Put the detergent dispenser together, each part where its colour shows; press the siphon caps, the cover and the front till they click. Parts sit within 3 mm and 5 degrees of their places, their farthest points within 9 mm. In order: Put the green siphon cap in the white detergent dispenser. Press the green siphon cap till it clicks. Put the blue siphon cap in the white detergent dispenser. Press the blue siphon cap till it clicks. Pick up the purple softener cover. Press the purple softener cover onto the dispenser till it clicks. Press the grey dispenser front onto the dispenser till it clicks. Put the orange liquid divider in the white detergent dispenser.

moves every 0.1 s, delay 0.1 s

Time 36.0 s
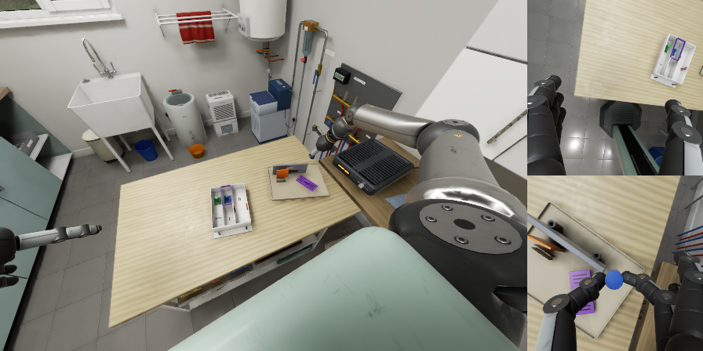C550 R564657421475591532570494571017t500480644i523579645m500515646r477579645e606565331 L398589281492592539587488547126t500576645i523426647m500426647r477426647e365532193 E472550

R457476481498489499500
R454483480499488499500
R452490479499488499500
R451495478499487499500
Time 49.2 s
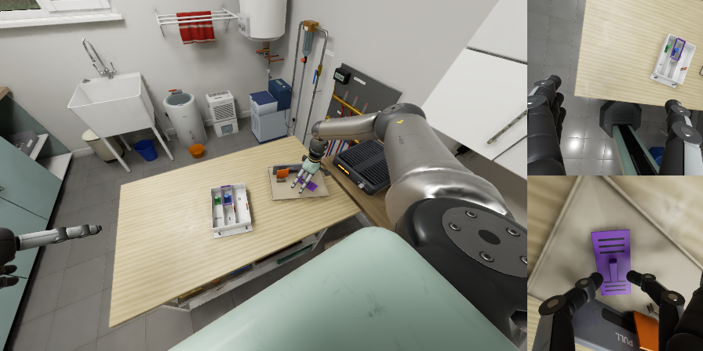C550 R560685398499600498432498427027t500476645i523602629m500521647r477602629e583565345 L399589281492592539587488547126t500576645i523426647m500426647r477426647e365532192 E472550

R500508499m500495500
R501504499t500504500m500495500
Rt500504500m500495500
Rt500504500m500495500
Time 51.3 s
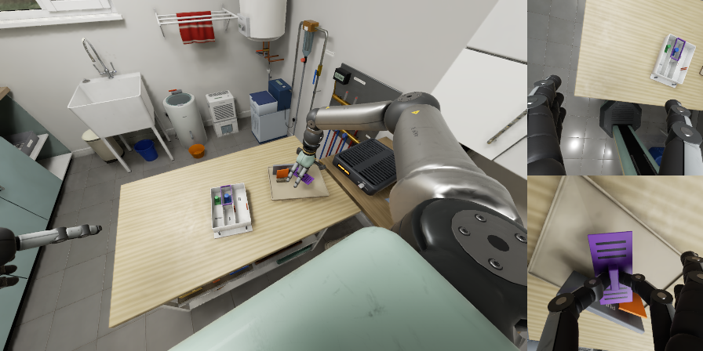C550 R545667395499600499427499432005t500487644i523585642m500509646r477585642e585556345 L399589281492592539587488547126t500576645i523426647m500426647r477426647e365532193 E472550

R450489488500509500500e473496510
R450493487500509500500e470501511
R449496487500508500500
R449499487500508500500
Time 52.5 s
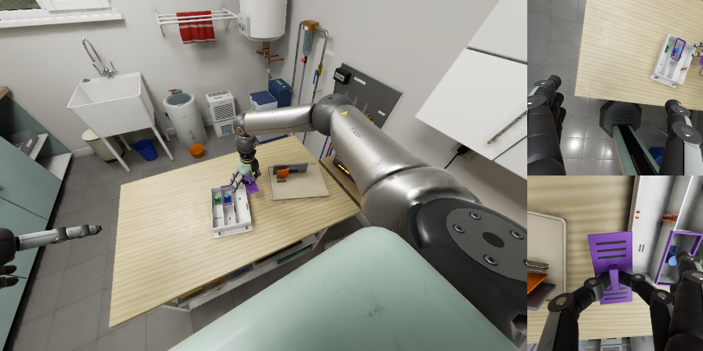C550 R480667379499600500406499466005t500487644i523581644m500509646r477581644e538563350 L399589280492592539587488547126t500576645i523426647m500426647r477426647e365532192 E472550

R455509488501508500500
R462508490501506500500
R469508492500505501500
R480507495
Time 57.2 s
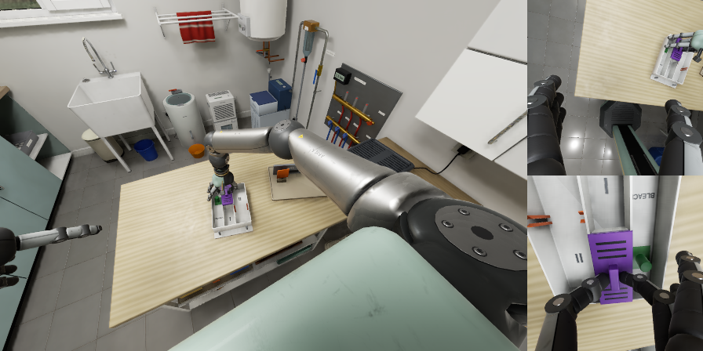C550 R457679373495600499403495478010t500484643i523581644m500512646r477581644e519573342 L399589280492592539587488547126t500576645i523426647m500426647r477426647e366532192 E472550

Rt500487501i500513492m500511500r500513492
Rt500492501i500513491m500507500r500513491
R501498500t500496501i500513491r500513491
R502493500t500494501i500510492m500504500r500510492
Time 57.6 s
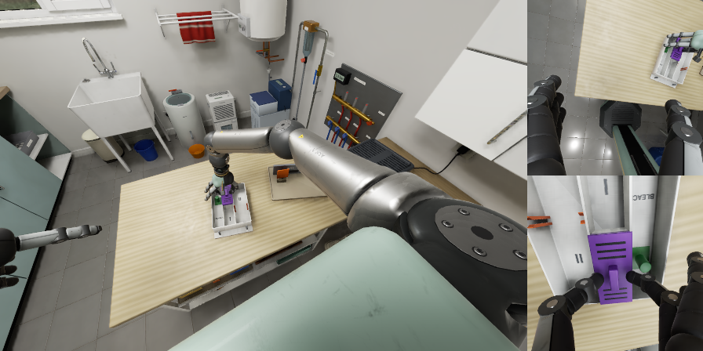C550 R457679373495600499403495478029t500475644i523592637m500522646r477592637e519573342 L399589280492592539587487547126t500576645i523426647m500426647r477426647e366532193 E472550

R502486499t500495501
R504477500t500498501
R508472502500501501500
R520474508499507502500t500501500i500501499r500501499
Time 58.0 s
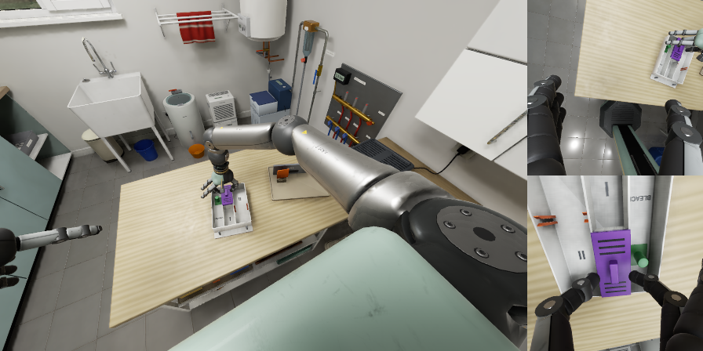C550 R457673373495600500403495478037t500471645i523602630m500526646r477602630e521570344 L399589280492592539587487547126t500576645i523426647m500426647r477426647e366532192 E472550

R529479513499513504500e536489513
R534486515498517505500e540493511
R533490515498518505500
R532493514498517505500
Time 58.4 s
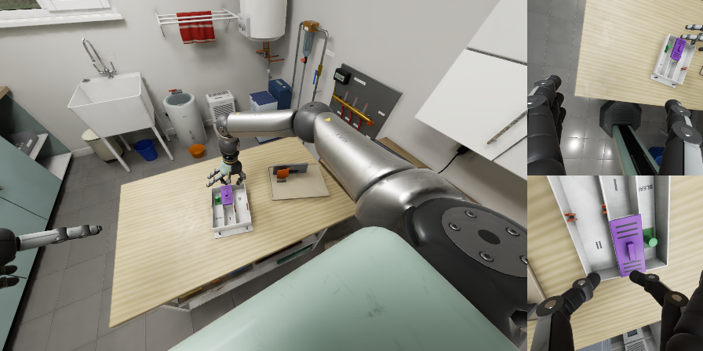C550 R467664379490599500401490495037t500472645i523602629m500526646r477602629e537565349 L399589281492592539587487547126t500576645i523426647m500426647r477426647e366532193 E472550

R531494514497517505500
R532495515497518505500
R532496514497517505500
R532497514497517506500
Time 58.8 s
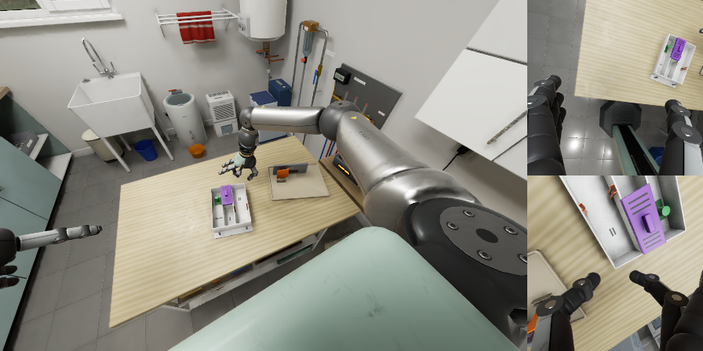C550 R482662386482598500405482525037t500472645i523603629m500526646r477603629e557566350 L399589280492592539587487547126t500576645i523426647m500426647r477426647e365532192 E472550

R531498514496517506500
R532499515496517505500
R531498515496517505500
R531499514495517505500
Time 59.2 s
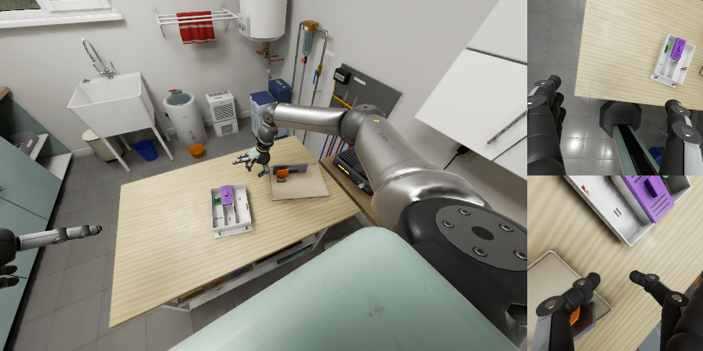C550 R493661392475597500414478546037t500472645i523603629m500526646r477603629e567567349 L399589280492592539587488547126t500576645i523426647m500426647r477426647e365532192 E472550

R532499514495517505500e521501494
R532499514495517506500e520500495
R531500514495516506500
R531501514494516505500
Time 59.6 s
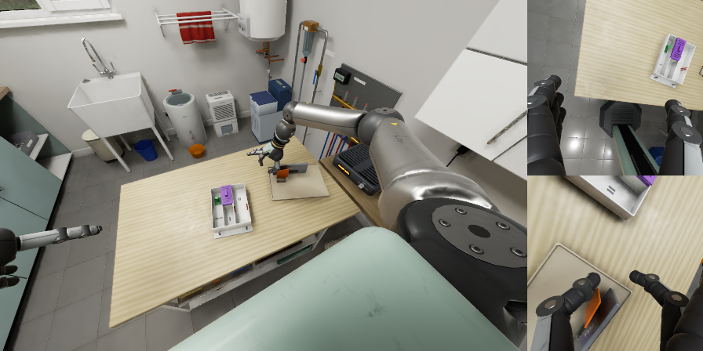C550 R506661399467595500431476568037t500472645i523603629m500526646r477603629e577568346 L399589280492592539587488547126t500576645i523426647m500426647r477426647e365532192 E472550

R531501514494516505500
R530502514494516505500
R530502514493516505500
R531502514493516505500
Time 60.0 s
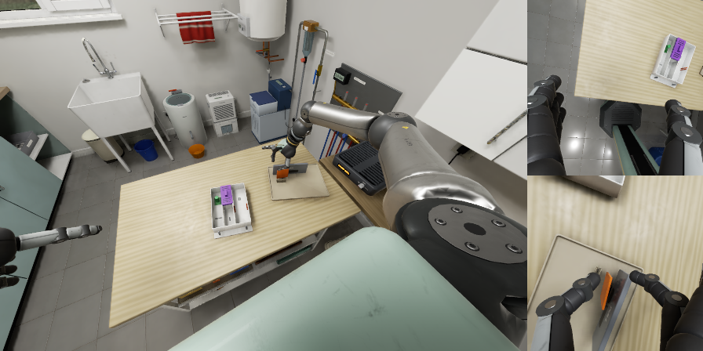C550 R519661406460592500451479585037t500472645i523603629m500526646r477603629e583569344 L399589281492592539587488547126t500576645i523426647m500426647r477426647e365532192 E472550

R531504513493516505500
R529505513493515505500
R528506513493514505500
R526508512493513505500
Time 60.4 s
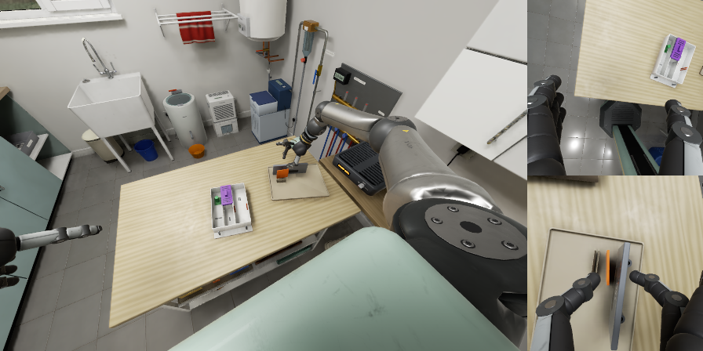C550 R532663412453589500474486596037t500472645i523603629m500526646r477603629e583571343 L399589281492592539587488547126t500576645i523426647m500426647r477426647e365532192 E472550

R522510509494510503500e468506508
R515510506497506501500e469507507
R509508504
R504505500
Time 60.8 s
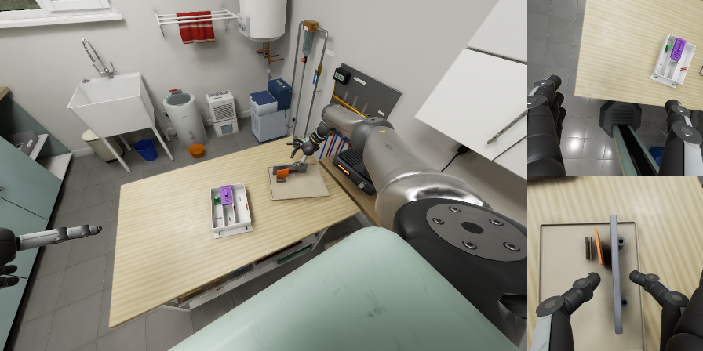C550 R542668417449586500490494599037t500472645i523603629m500526646r477603629e572574346 L399589281492592539587488547126t500576645i523426647m500426647r477426647e365532192 E472550

hold
hold
hold
hold
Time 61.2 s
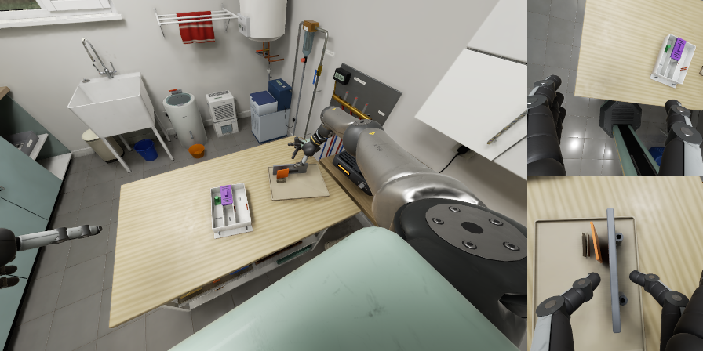C550 R543669418449586500490494599037t500472645i523603629m500526646r477603629e568576347 L399589280492592539587488547126t500576645i523426647m500426647r477426647e365532192 E472550

hold
R499499497
R498499496
hold
hold
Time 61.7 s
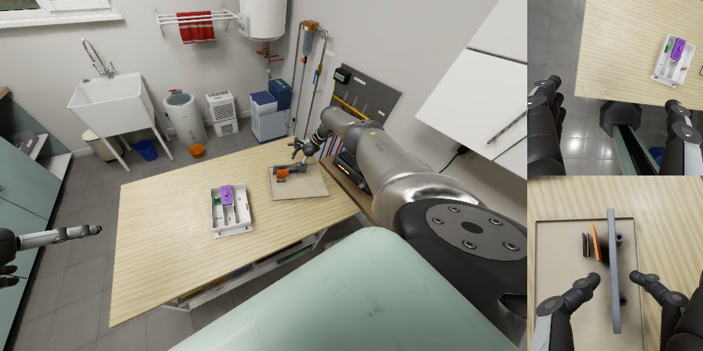C550 R542670418449586500490494599037t500472645i523603629m500526646r477603629e569576346 L399589280492592539587488547126t500576645i523426647m500426647r477426647e365532192 E472550

hold
R500504498501500501500t500501500
R501509499t500504500m500497501
R501513498t500505500m500496501
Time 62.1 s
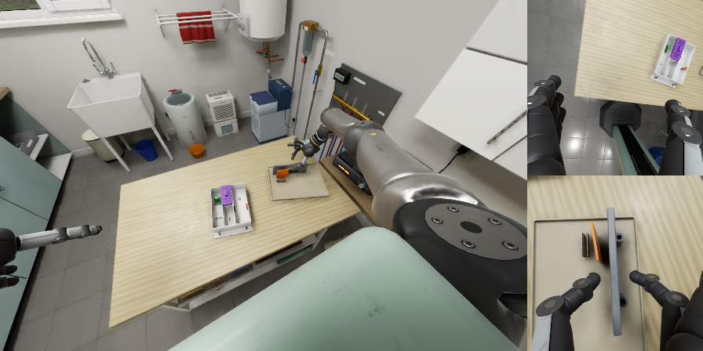C550 R542671418449586501490493599036t500472645i523603629m500526646r477603629e569576346 L399589281492592539587488547126t500576645i523426647m500426647r477426647e365532192 E472550

R499513499t500505500m500496500
R500512498t500505500m500494500
R500509498t500505500m500494500
Rt500505500
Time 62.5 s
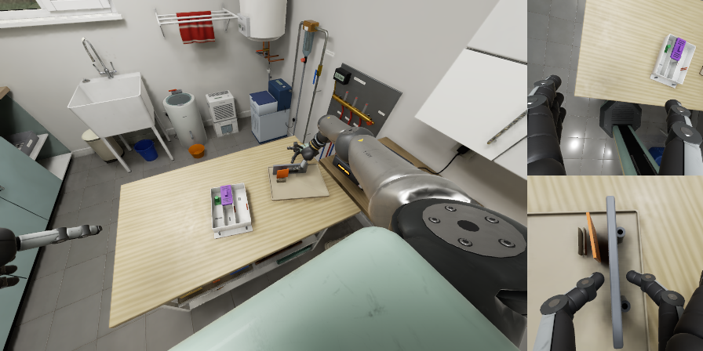C550 R543677418449586501490493599026t500477645i523603629m500521647r477603629e565581345 L399589280492592539587488547126t500576645i523426647m500426647r477426647e365532192 E472550

R500500498t500505500m500494500
Rt500505500m500494500
Rt500505500m500494500
Rt500505500m500494500
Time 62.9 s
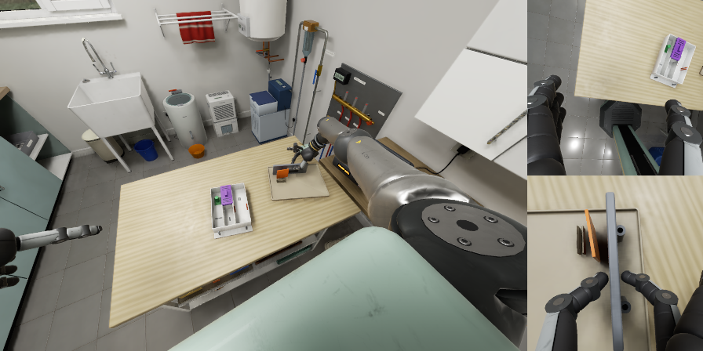C550 R543678418448586501490493599014t500483645i523603629m500515647r477603629e564582345 L399589280492592539587488547126t500576645i523426647m500426647r477426647e365532192 E472550

Rt500505500m500494500
Rt500501500m500498499
Rt500510495i500497502m500483491r500497502
Rt500521489i500494505m500468480r500494505
Rt500529483i500494505m500459470r500494505
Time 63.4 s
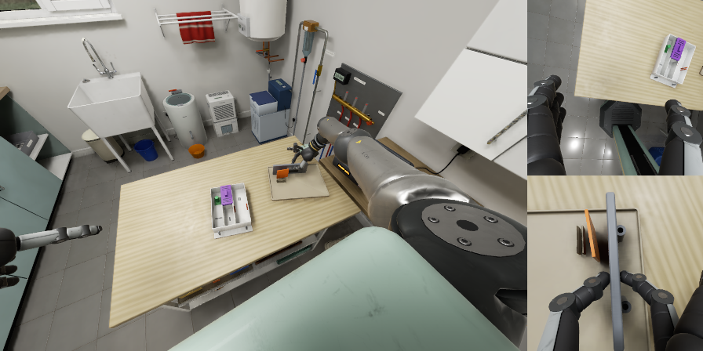C550 R543678418449586501490493599007t500486645i523601630m500511646r477601630e564582345 L399589281492592539587488547126t500576645i523426647m500426647r477426647e365532192 E472550

Rt500527484i500494505m500460472r500494505
Ri500494505r500494505
R501497498i500493505r500493505
Ri500493504r500493504
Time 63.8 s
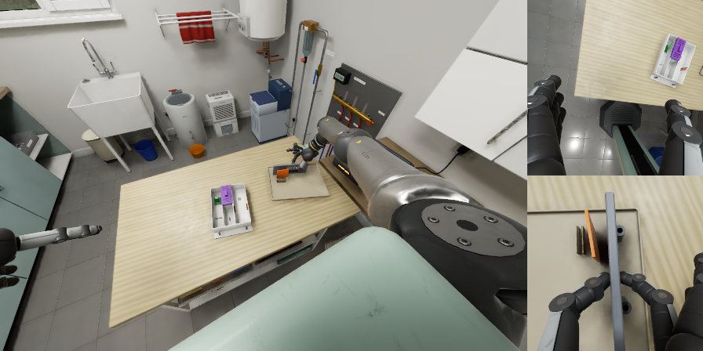C550 R542678418448586501490493599005t500487644i523594636m500510646r477594636e564582345 L399589280492592539587488547126t500576645i523426647m500426647r477426647e365532192 E472550

Ri500493504r500493504
Ri500493504r500493504
Ri500493504r500493504
Ri500493504r500493504
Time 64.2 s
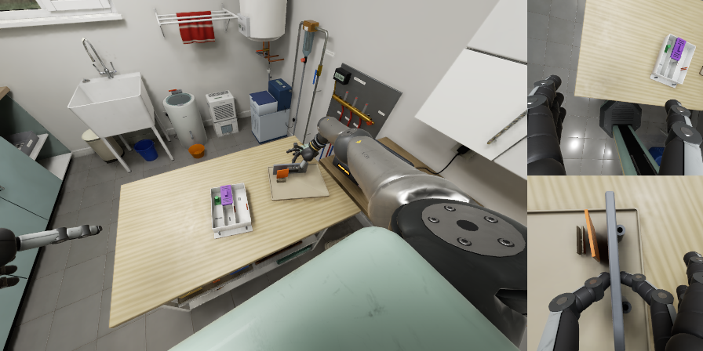C550 R543678418448586501490493599005t500487644i523587640m500510646r477587640e564582345 L399589280492592539587488547126t500576645i523426647m500426647r477426647e365532192 E472550

R500494497i500493503r500493503
R500488497
R500479498
R500470497
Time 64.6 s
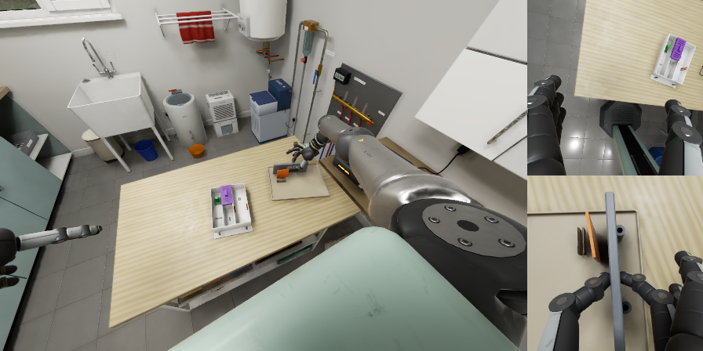C550 R543676418449586501490493599005t500487644i523579644m500510646r477579644e565580346 L399589280492592539587488547126t500576645i523426647m500426647r477426647e365532192 E472550

R499463494
R497455492e540479496
R494450488e547479490
R490448484e543480488
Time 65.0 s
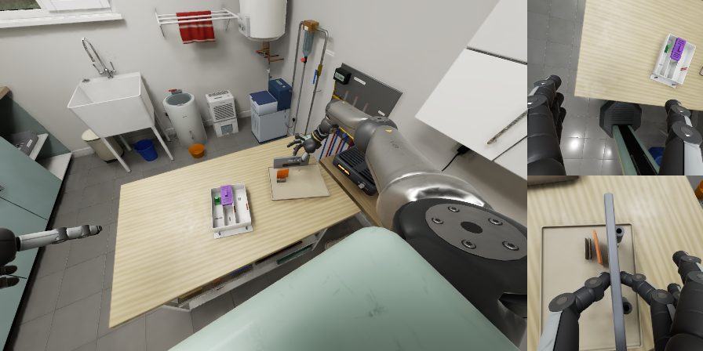C550 R542661417449586501490492599005t500488644i523578645m500510646r477578645e578572345 L399589280492592539587488547126t500576645i523426647m500426647r477426647e365532192 E472550

R484451478500499501500e536484487
R478457471500498501500e531488486
R472465465500498500500
R469476461500498500500
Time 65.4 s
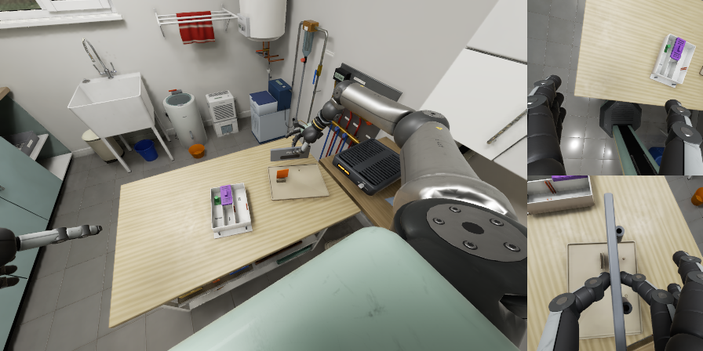C550 R536640409449586501489492599005t500488644i523578645m500510646r477578645e596564338 L399589281492592539587488547126t500576645i523426647m500426647r477426647e365532192 E472550

R467486458500498501500
R466494455500498501500
R467500455501498501500
R467506456501498501500
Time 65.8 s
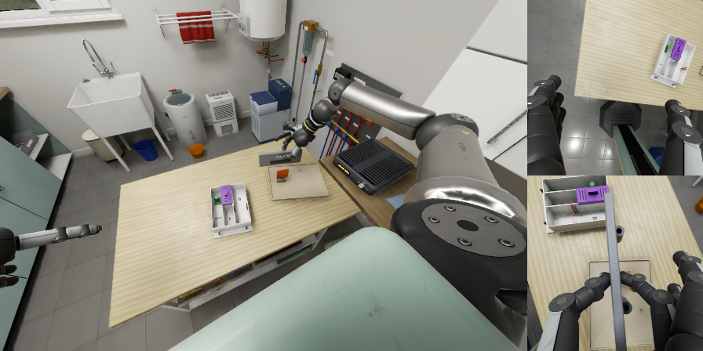C550 R523633392449586501487491599005t500488644i523578645m500510646r477578645e605563333 L399589281492592539587488547126t500576645i523426647m500426647r477426647e365532193 E472550

R467510456500498500500
R467513456500498500500
R467515457501498500500
R468518458501498501500
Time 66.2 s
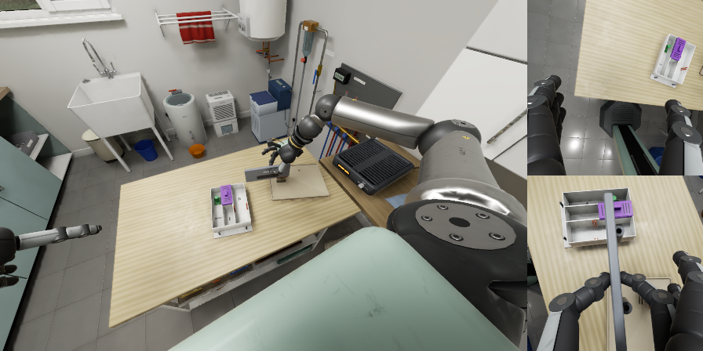C550 R507638371449586500484490598005t500488644i523578645m500510646r477578645e606568331 L399589281492592539587488547126t500576645i523426647m500426647r477426647e365532193 E472550

R469519459500498501500
R469520459500498500500
R470521460501498500500
R470522459501498500500
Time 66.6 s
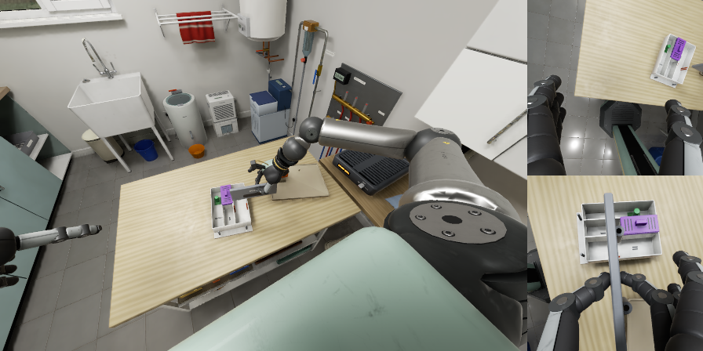C550 R495646356449586500482490598005t500488644i523578645m500510646r477578645e602573333 L399589281492592539587488547126t500576645i523426647m500426647r477426647e365532193 E472550

R471523460501498500500e478520506
R471523462e477522505
R475522465500499501500e477522503
R479520470500499500500
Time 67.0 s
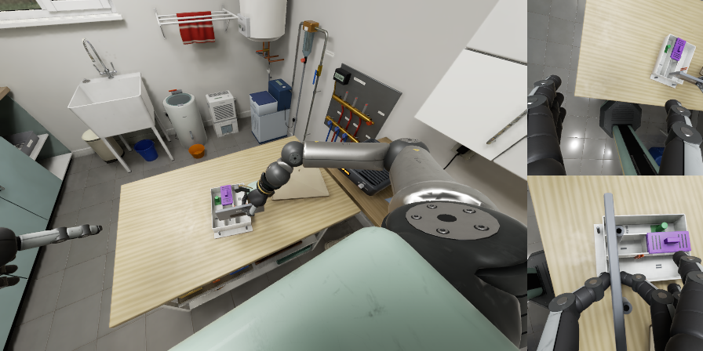C550 R482656339449586500480488597005t500488644i523578645m500510646r477578645e592583335 L399589281492592539587488547126t500576645i523426647m500426647r477426647e365532193 E472550

R484515478501499500500
R491513486
R496509492
hold
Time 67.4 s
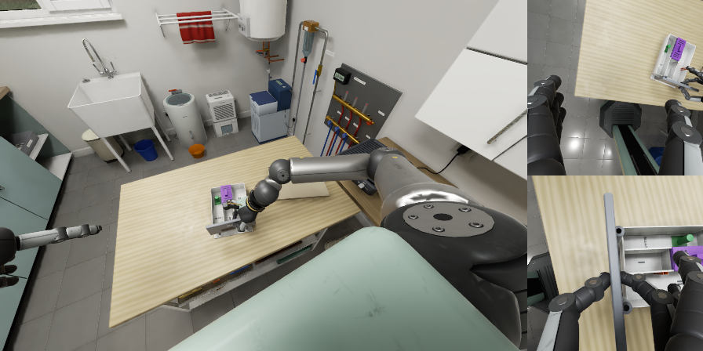C550 R474664328449586499478488597005t500488644i523578645m500510646r477578645e585591335 L399589281492592539587488547126t500576645i523426647m500426647r477426647e365532193 E472550

R501500499
R501499500
hold
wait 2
R501500501
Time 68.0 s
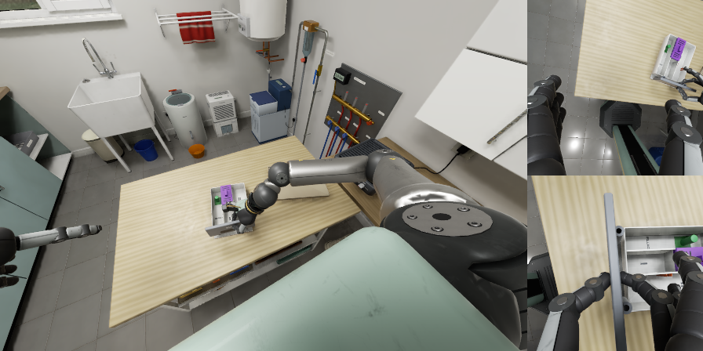C550 R474665328449586499478488597005t500488644i523578645m500510646r477578645e585591335 L399589281492592539587488547126t500576645i523426647m500426647r477426647e365532193 E472550

hold
R502500500
hold
R501499499
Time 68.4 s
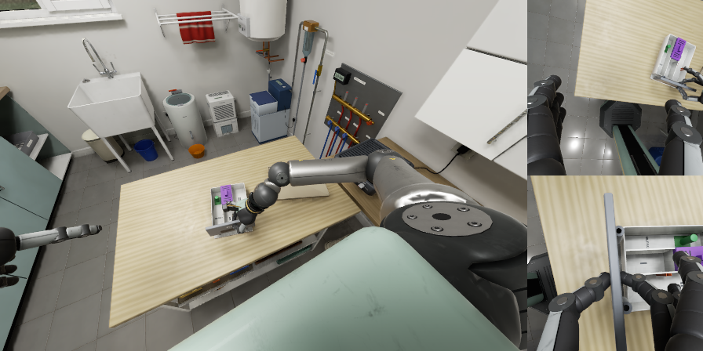C550 R474665328449586499478488597005t500488644i523578645m500510646r477578645e585591335 L399589281492592539587488547126t500576645i523426647m500426647r477426647e365532193 E472550

hold
R500504500500501501500
R500511500499502501500
R501514499
R501513499500501501500
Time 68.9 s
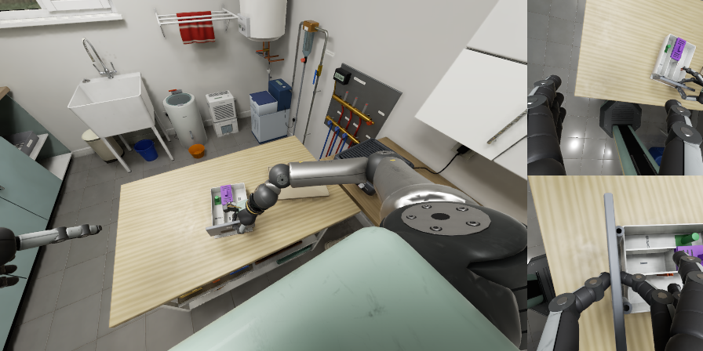C550 R474668329448586500480488597005t500488644i523578645m500510646r477578645e585592334 L399589281492592539587488547126t500576645i523426647m500426647r477426647e365532193 E472550

R501508500
R501502499
hold
hold
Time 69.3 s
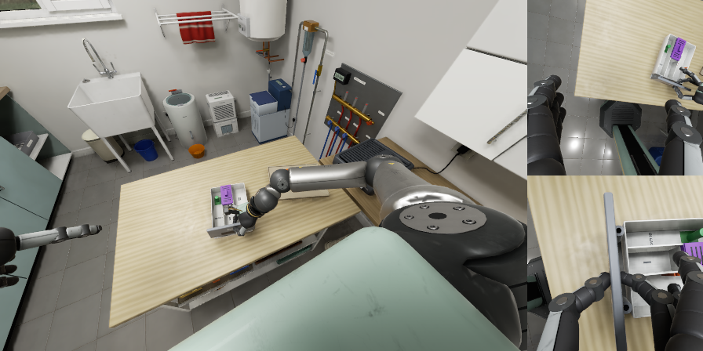C550 R474672329448585500481488597005t500488644i523578645m500510646r477578645e586594333 L399589281492592539587488547126t500576645i523426647m500426647r477426647e365532193 E472550

R501504500
R501509500
R501510499
R501509499
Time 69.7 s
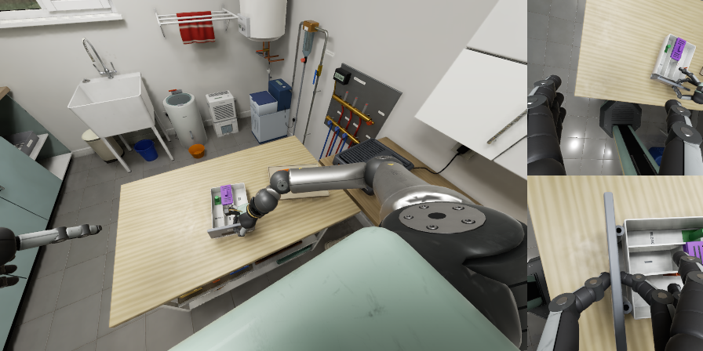C550 R474674329448585500481488597005t500488644i523578645m500510646r477578645e586595333 L399589281492592539587488547126t500576645i523426647m500426647r477426647e365532193 E472550

R501509499
R501509499
R501508500
R501510500
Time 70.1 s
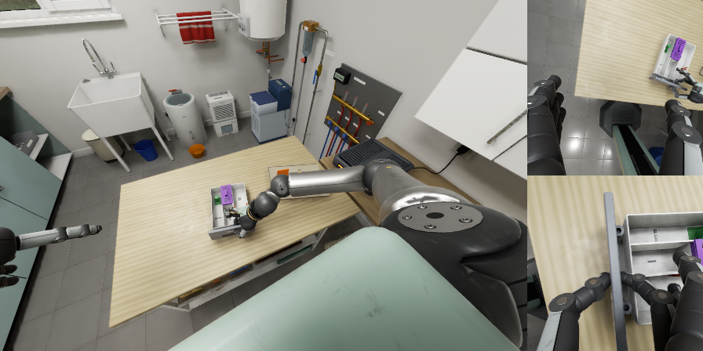C550 R473677329447585500481488597005t500488643i523578645m500510646r477578645e585597332 L399589281492592539587488547126t500576645i523426647m500426647r477426647e365532193 E472550

R501513500
R501515500
R501515500
hold
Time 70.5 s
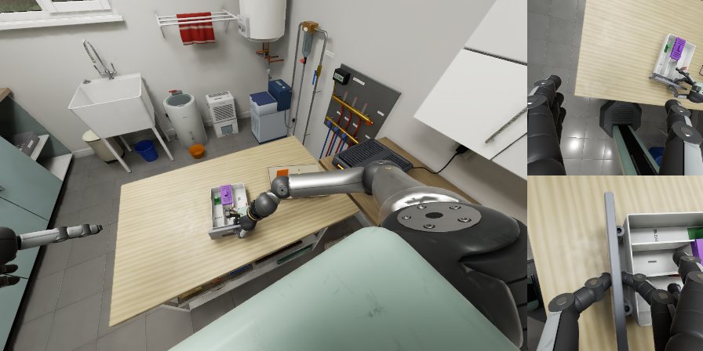C550 R473678330446584500481487597004t500489642i523578645m500511645r477578645e585597332 L398589281492592539587488547126t500576645i523426647m500426647r477426647e364532194 E472550

hold
R502518500
R502520500e494504500
R502520500e494504500
hold
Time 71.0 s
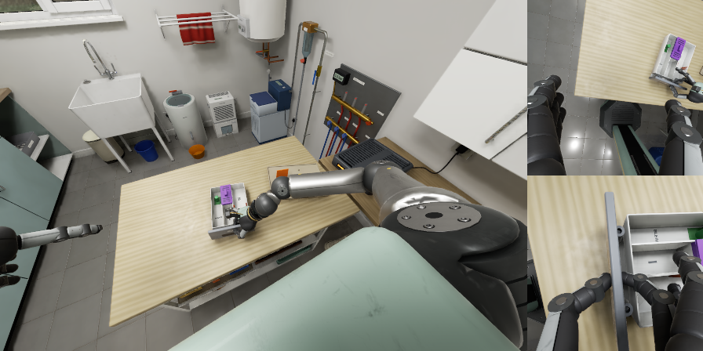C550 R472679330446584500481487597004t500489642i523578645m500511645r477578645e584597333 L398589281492592539587488547126t500576645i523426647m500426647r477426647e364532195 E472550

R502520501
hold
R502519501t500518492m500467483
R502515501t500506498m500488496
R502509501t500499500m500499500
R501504501m500499500
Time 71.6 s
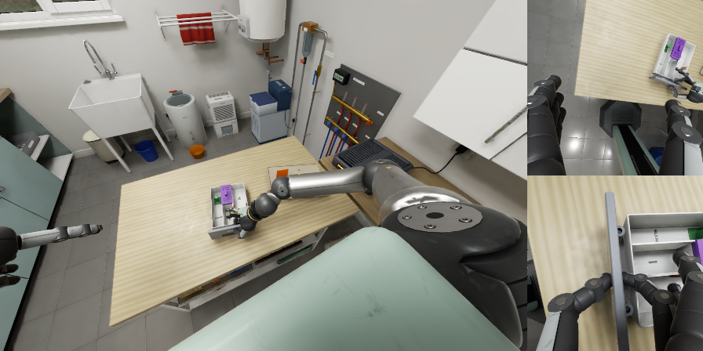C550 R473679330446584501481487597005t500489642i523578645m500512645r477578645e584597333 L398589281492592539587488547126t500576645i523426647m500426647r477426647e364532195 E472550

R501499501t500499500m500499500
Rm500499500
R502499500t500497501i500503499m500503500r500503499
R502499499t500492502i500510495m500509501r500510495
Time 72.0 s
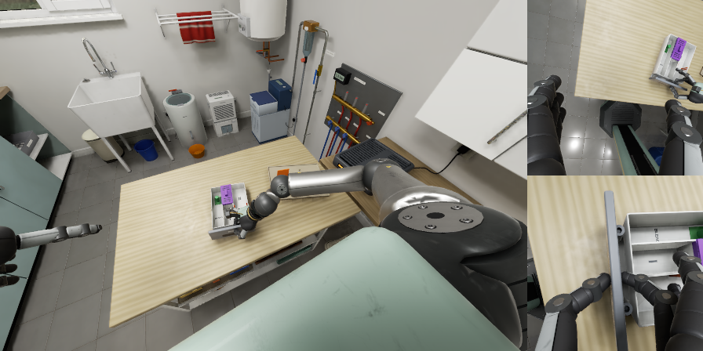C550 R474678329448585500481488597009t500486642i523578645m500513645r477578645e585596332 L399589281492592539587488547126t500576645i523426647m500426647r477426647e365532193 E472550

Rt500488503i500514493m500511501r500514493
Ri500514492m500507501r500514492
R500499499t500495501i500513492r500513492
R500494499i500511491r500511491
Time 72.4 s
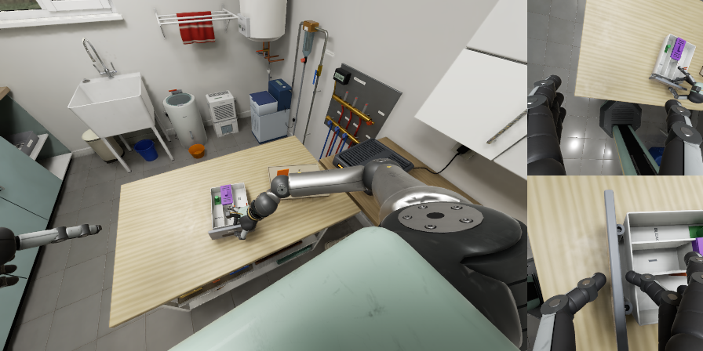C550 R474678329448585500481488597027t500478644i523590639m500522646r477590639e585596332 L399589281492592539587488547126t500576645i523426647m500426647r477426647e365532193 E472550

R501487499i500508493r500508493
R503479501i500504496r500504496
R505474505i500502498r500502498
R512474517i500502498r500502498
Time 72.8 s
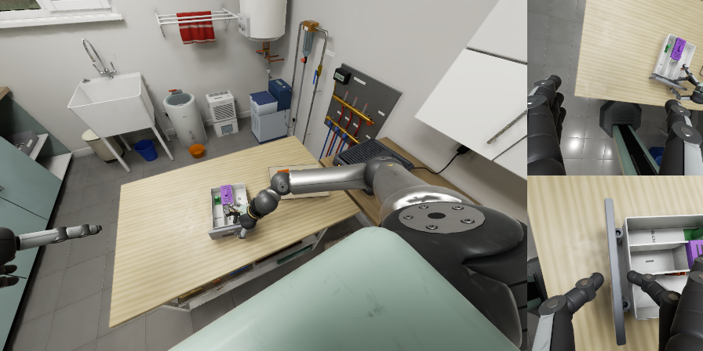C550 R474673329448585500481488597029t500476644i523598633m500523646r477598633e586594333 L399589281492592539587488547126t500576645i523426647m500426647r477426647e365532193 E472550

R521478530500499500500r500505496
R528484539
R530489541i500503497e518478500
R530492542
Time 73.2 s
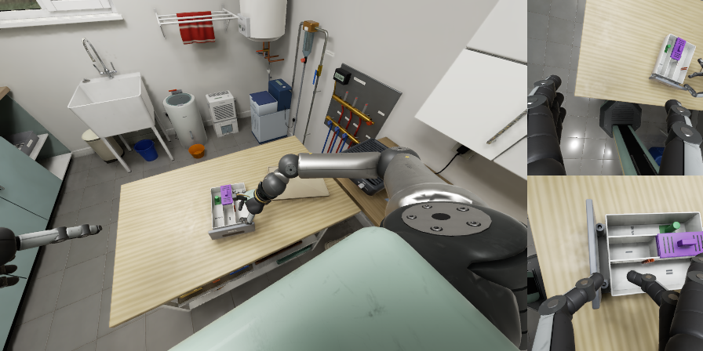C550 R482664341448585500480488597029t500476644i523596635m500523646r477599632e593586334 L399589281492592539587487547126t500576645i523426647m500426647r477426647e365532193 E472550

R530494543501499499500r500502498
R530496542
R530497542
R530498542i500505496r500502498
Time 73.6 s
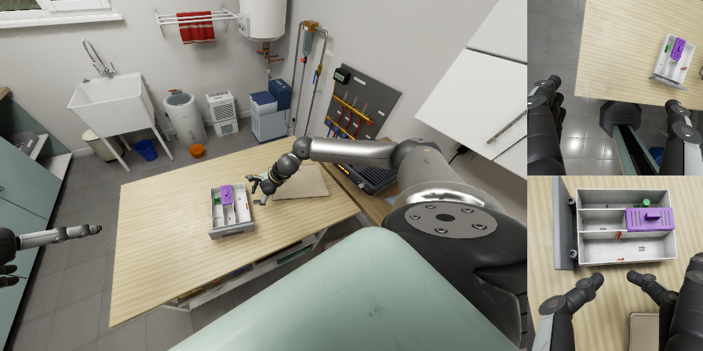C550 R494661359448586500479488597029t500476644i523595635m500523646r477601631e599579333 L399589281492592539587488547126t500576645i523426647m500426647r477426647e365532193 E472550

R530499542501500500500r500503497
R531500543
R531501543i500504496e494494506
R530502543501499500500i500504497
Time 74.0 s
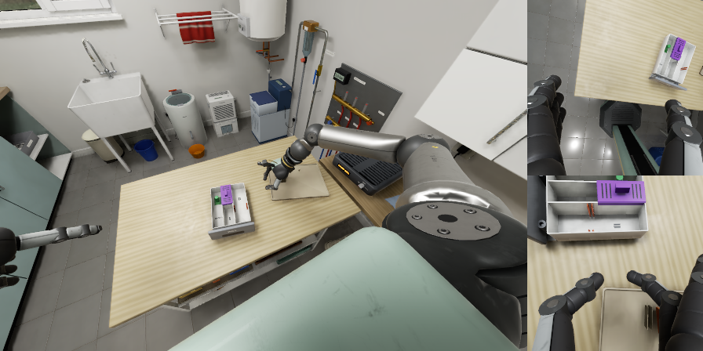C550 R507661378448586500479487597029t500476644i523599632m500523646r477601631e600576333 L399589281492592539587488547126t500576645i523426647m500426647r477426647e365532193 E472550

R529504542
R528507539i500504496
R527508538501500499500i500502498
R523510532
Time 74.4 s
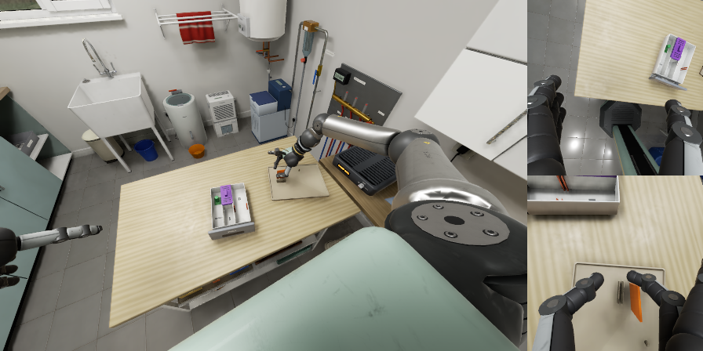C550 R520664397448585500478487597029t500476644i523602630m500523646r477601631e595576337 L399589281492592539587488547126t500576645i523426647m500426647r477426647e365532193 E472550

R518511526
R512512516
R506511507
R503507502
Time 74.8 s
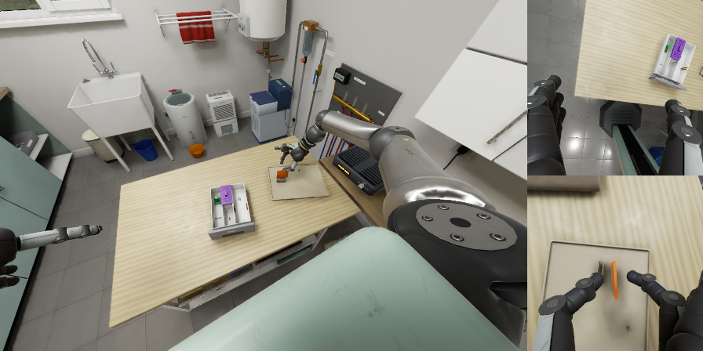C550 R528669408448586500477486596029t500476644i523603629m500523646r477601631e585577341 L399589281492592539587488547126t500576645i523426647m500426647r477426647e365532192 E472550

hold
hold
hold
hold
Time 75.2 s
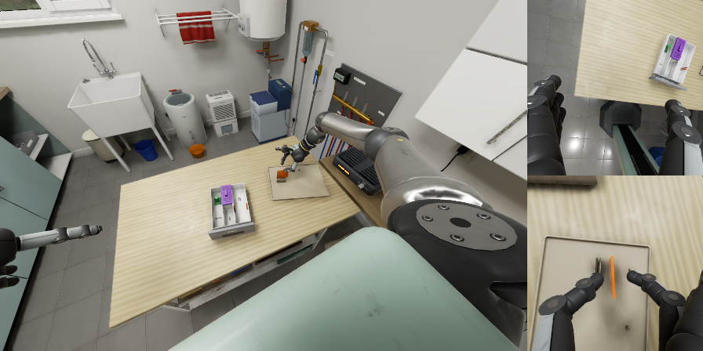C550 R528671409449586501478486596029t500476644i523603629m500523646r477601631e583578342 L399589280492592539587488547126t500576645i523426647m500426647r477426647e365532192 E472550

hold
R499499498
hold
R499499498
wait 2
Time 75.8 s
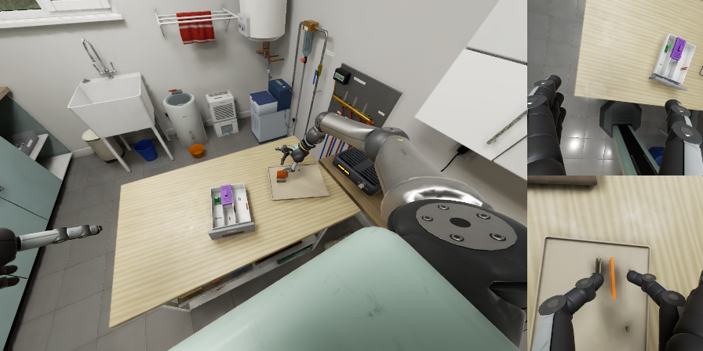C550 R528671409449586501478486596029t500476644i523603629m500523646r477601631e583578342 L399589281492592539587488547126t500576645i523426647m500426647r477426647e365532192 E472550

hold
R501504499t500502500m500497500r500502498
R501510500t500504500m500495500
R501514499
R500514499t500504501m500495500
